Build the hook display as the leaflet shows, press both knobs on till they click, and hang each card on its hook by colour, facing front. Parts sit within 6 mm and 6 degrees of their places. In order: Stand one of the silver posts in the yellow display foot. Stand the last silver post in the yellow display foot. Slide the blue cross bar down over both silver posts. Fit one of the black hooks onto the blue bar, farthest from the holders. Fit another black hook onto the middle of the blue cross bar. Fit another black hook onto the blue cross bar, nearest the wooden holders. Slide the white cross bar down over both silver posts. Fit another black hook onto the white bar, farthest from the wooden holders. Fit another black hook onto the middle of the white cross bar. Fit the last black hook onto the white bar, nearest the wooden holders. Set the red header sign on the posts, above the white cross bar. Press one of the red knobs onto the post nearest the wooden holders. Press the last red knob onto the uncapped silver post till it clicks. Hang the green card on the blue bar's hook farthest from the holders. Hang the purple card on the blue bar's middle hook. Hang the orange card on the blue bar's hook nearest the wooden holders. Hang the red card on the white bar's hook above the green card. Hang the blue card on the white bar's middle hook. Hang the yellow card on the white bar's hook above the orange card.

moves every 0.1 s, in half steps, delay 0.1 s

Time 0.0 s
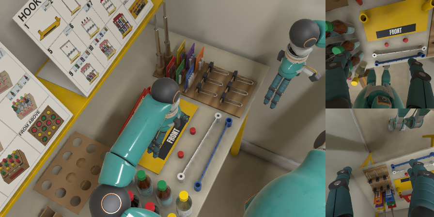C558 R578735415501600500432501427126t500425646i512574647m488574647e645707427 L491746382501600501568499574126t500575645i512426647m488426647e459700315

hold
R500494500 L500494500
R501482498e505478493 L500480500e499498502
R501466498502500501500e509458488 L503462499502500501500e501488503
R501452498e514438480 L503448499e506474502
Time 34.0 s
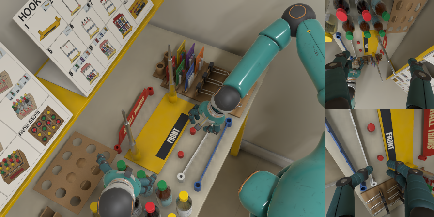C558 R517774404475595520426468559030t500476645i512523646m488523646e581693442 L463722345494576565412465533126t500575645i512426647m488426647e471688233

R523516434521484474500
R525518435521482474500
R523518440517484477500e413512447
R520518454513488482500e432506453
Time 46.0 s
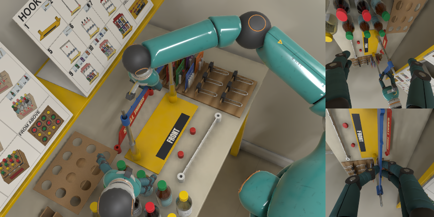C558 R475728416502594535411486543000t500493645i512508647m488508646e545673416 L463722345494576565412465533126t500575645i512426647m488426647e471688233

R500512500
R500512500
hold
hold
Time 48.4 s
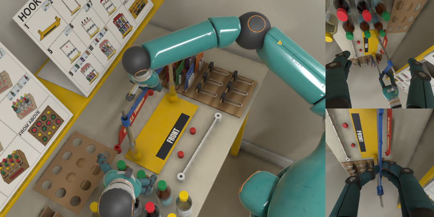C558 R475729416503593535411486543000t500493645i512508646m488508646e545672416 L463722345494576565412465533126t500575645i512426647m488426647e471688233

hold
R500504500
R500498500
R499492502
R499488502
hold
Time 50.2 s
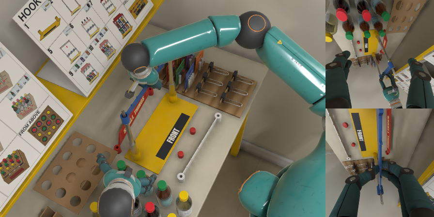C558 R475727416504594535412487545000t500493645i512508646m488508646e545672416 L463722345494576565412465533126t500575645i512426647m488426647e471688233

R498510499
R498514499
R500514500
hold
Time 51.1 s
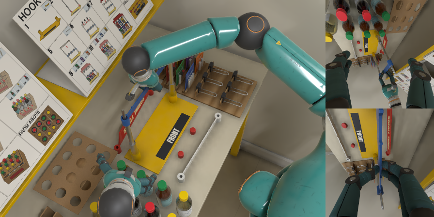C558 R475730416504594535412487545000t500493645i512508647m488508646e545673416 L463722345494576565412465533126t500575645i512426647m488426647e471688233

R500550500
R500566500
R501568498e496526505
R501568498500498500500e495526502
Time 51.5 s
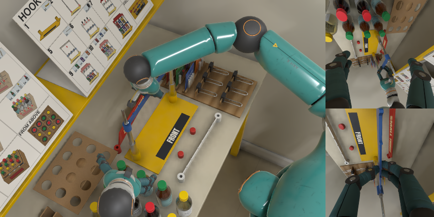C558 R475741416504594535412487545000t500493645i512508647m488508646e544678417 L463722345494576565412465533126t500575645i512426647m488426647e470688233

R500568500e494530504
R500568500e492534503
R500564500e493534502
R498546499e496524500
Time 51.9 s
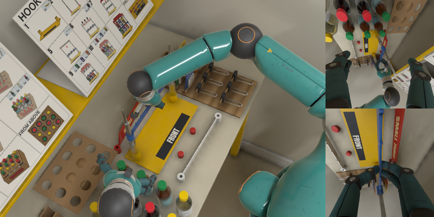C558 R475754416504593535411487544000t500493645i512508647m488508646e543684418 L463722345494576565412465533126t500575645i512426647m488426647e470688233

R500534500e496516499
R500520500
R500502500
hold
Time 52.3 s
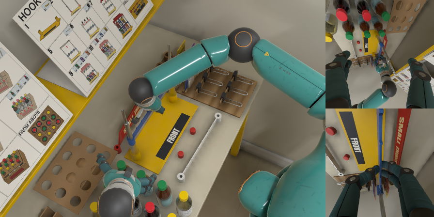C558 R475761416504593535411487544000t500493645i512508647m488508646e542688418 L463722345494576565412465533126t500575645i512426647m488426647e471688233

hold
R500500500
hold
Rt500515493i500487494m500487494
Rt500505498i500495498m500495498
Rt500499500i500501500m500501500
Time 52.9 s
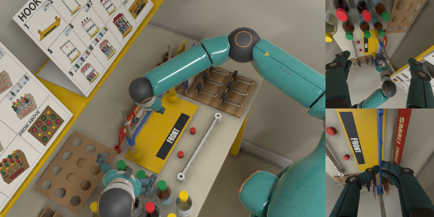C558 R475762416504594535411487544000t500492645i512508647m488508646e542688418 L463722345494576565412465533126t500575645i512426647m488426647e471688233

Rt500498500i500502500m500502500
Rt500497500i500503500m500503500
Rt500497500i500504500m500504500
Rt500495500i500504500m500505500
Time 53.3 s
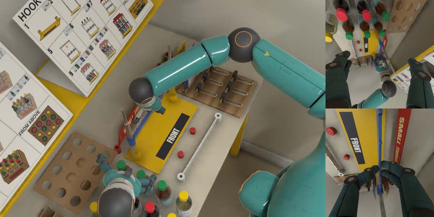C558 R475762416504594535411487544004t500489646i512510647m488510647e542688418 L463722345494576565412465533126t500575645i512426647m488426647e471688233

Rm500503500
hold
hold
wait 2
R497478492t500494500i500506500m500506500
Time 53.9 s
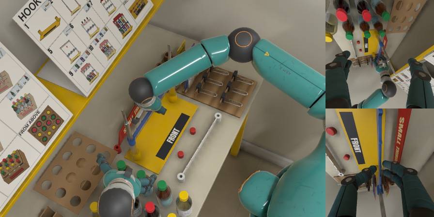C558 R475762416504594535411487544012t500484646i512514647m488514647e542688418 L463722345494576565412465533126t500575645i512426647m488426647e471688233

R496454488497500501500
R511444494492500505500
R534448507486498508500
R564456524481498510500
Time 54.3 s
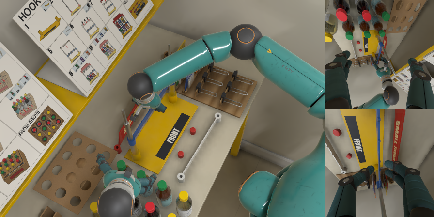C558 R475754414502594533411487544023t500479646i512519647m488519647e544684419 L463722345494576565412465533126t500575645i512426647m488426647e471688233

R585464535478498513500
R597490543477498515500e627486576
R599514549478498513500
R597532550478498513500
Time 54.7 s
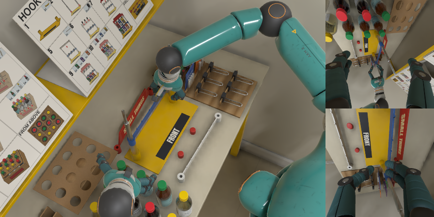C558 R492747421492598519412485545024t500479646i512520647m488520647e566680434 L463722345494576565412465533126t500575645i512426647m488426647e471688233

R594540551480500514500
R594548551480500512500
R592552550480500512500
R588552549482498513500
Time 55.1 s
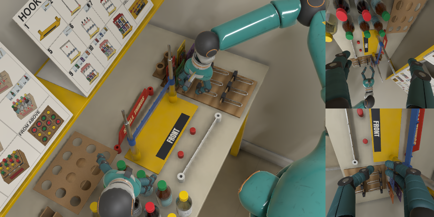C558 R512756431483598504413483547024t500479646i512520647m488520647e594683443 L463722345494576565412465533126t500575645i512426647m488426647e470688233

R587552546482498513500
R587552546480500512500
R582552544482500513500
R562544534488500510500
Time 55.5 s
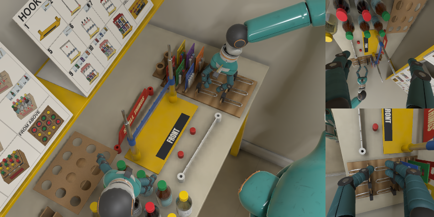C558 R531767440474596490414482549024t500479646i512520647m488520647e616684442 L463722345494576565412465533126t500575645i512426647m488426647e470688233

R541534522491500507500
R520518510
hold
R500500500
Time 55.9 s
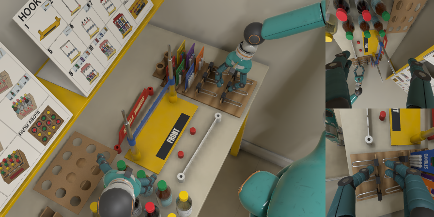C558 R541774445468593483416480550024t500479646i512520647m488520647e623684441 L463722345494576565412465533126t500575645i512426647m488426647e470688233

hold
hold
R497524492498500499500
R494548487
R494552487498500499500
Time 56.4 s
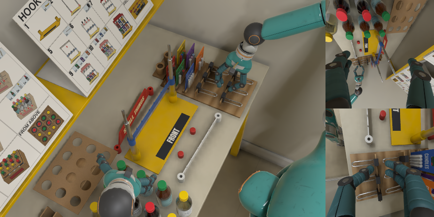C558 R540776445468593483416481550024t500479646i512520647m488520647e623685441 L463722345494576565412465533126t500575645i512426647m488426647e470688233

R494540489e478510507
R496522494e488506504
Re497502501
R503504499
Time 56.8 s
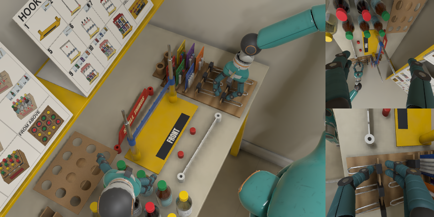C558 R539784443468593482416481550024t500479646i512520647m488520647e619688443 L463721345494576565412465533126t500575645i512426647m488426647e471687233

hold
hold
hold
hold
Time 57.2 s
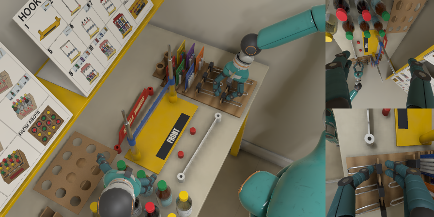C558 R539784442469593482416481550024t500479646i512520647m488520647e619688443 L463722345494576565412465533126t500575645i512426647m488426647e470688233

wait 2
Rt500506500i500494500m500495500
hold
Rt500506500i500494500m500495500
Rt500506500i500494500m500494500
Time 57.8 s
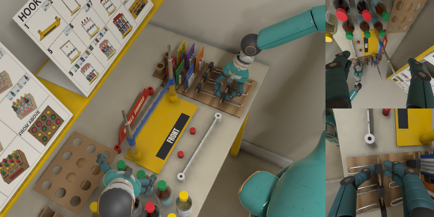C558 R539784442469593482415481550015t500483646i512515647m488516647e619688443 L463722345494576565412465533126t500575645i512426647m488426647e470688233

Rt500506500i500494500m500495500
Rt500501499i500499499m500494499
Rt500505498i500496498m500497499
R500502500t500510495i500492496m500494497
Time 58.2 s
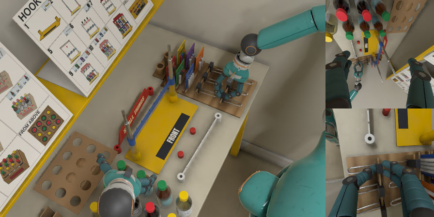C558 R539784442469593482416481550010t500485646i512513647m488512647e619688443 L463722345494576565412465533126t500575645i512426647m488426647e470688233

Rt500515493i500489496m500492496
Rt500515493i500489496m500491496
R500496500t500514494
R500488500
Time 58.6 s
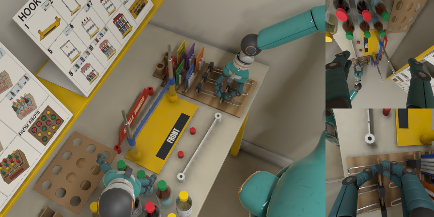C558 R539784442469593482415481550008t500487645i512512647m488512646e619688443 L463722345494576565412465533126t500575645i512426647m488426647e470688233

R501476498
R503464499
R501452498
R497444497
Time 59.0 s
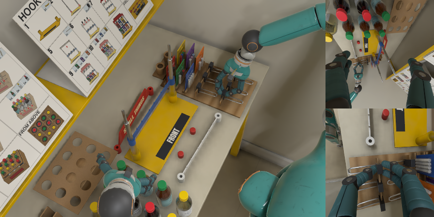C558 R540778442469593482416481550008t500487645i512512647m488512646e621686442 L463722345494576565412465533126t500575645i512426647m488426647e470688233

R483438489
R464430478
R446428467
R433434457
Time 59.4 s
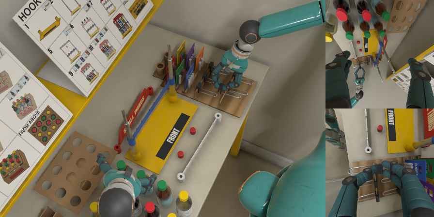C558 R534764439468593482416481550008t500487645i512512647m488512646e622683441 L463722345494576565412465533126t500575645i512426647m488426647e470688233

R422444453e440498511
R418458451e427500511
R415468448e420500508 L500500500
R411476447
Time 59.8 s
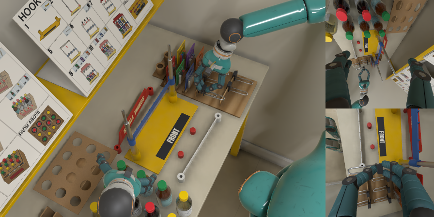C558 R517753429469593482415481550008t500487645i512512647m488512646e611682443 L463722345494576565412465533126t500575645i512426647m488426647e470688233

R409482446500502500500
R409486446
R409486446
R409486446
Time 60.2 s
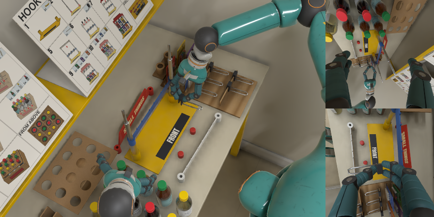C558 R498750417469593482416482551008t500487645i512512647m488512646e591684443 L463722345494576565412465533126t500575645i512426647m488426647e471688233

R410486449e407498473
R407486447e406496466
R412490449
R420496452
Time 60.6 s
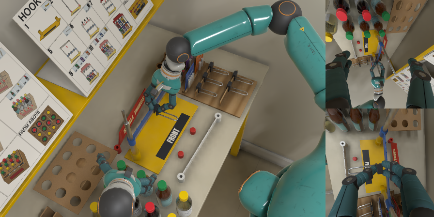C558 R478747406469593482416482551008t500487645i512512647m488512646e571684437 L463722345494576565412465533126t500575645i512426647m488426647e471688233

R437498463
R458506475
R478510490499502502500
R493506497
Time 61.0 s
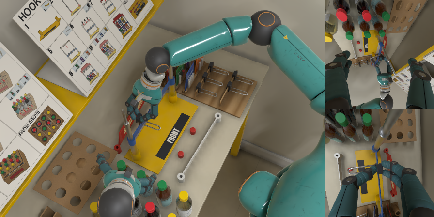C558 R466747399469593483416482551008t500487645i512512647m488512646e557686430 L463722345494576565412465533126t500575645i512426647m488426647e470688233

hold
R500500500
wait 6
R499498502
hold
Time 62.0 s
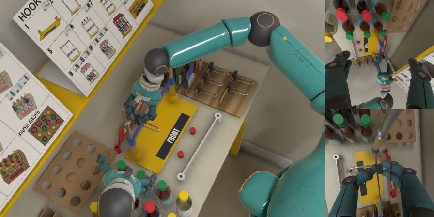C558 R466748399468593482416481551008t500487645i512512647m488512646e556686430 L463722345494576565412465533126t500575645i512426647m488426647e470688233

hold
hold
R502514501503502499500
R502530501504502500500
R503536499
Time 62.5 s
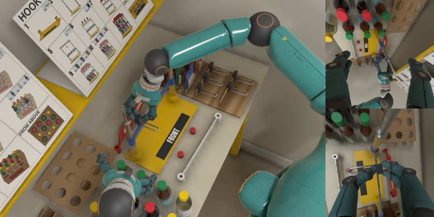C558 R466750399468594484417481552008t500487645i512512647m488512646e556686430 L463722345494576565412465533126t500575645i512426647m488426647e471688233

R500530500
R500528500m500490496
R500526500e496504499
R500516500e497500497
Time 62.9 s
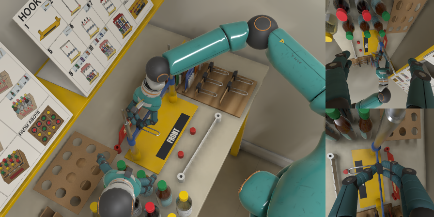C558 R466756399468594484417480552008t500487645i512512647m488512646e555690430 L463722345494576565412465533126t500575645i512426647m488426647e470688233

Re498500499
R500500500
hold
hold
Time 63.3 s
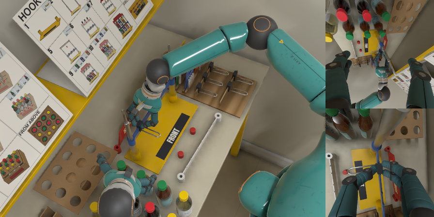C558 R466758399468594484417481552008t500487645i512512647m488512646e555690430 L463722345494576565412465533126t500575645i512426647m488426647e470688233

hold
Rt500510496i500492497m500492497
Rt500503499i500497499m500497499
Rt500499500i500501500m500501500
Rt500498500i500502500m500502500
Rt500497500i500503500m500504500
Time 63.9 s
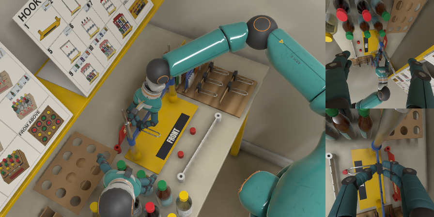C558 R466758399468594484417480552011t500485646i512513647m488513647e555690430 L463722345494576565412465533126t500575645i512426647m488426647e470688233

Rt500497500i500504500m500504500
Ri500504500
hold
Rm500501500
